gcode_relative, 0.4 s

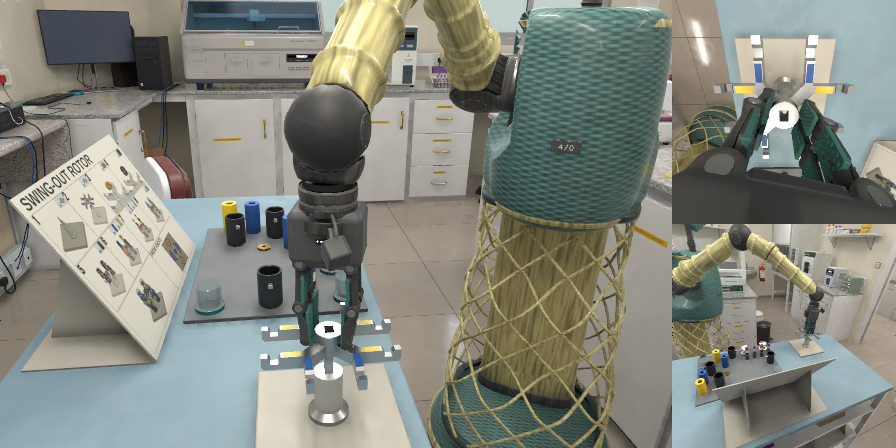R 930 -218 147, -1 0 -100, 27 -96 0, 34. Camera 1387 5 475, -84 -40 -37, -43 90 1

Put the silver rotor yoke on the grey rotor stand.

G91 G1 X0.0 Y0.2 Z-9.2 A0.0 B0.0 C0.0 S0.0
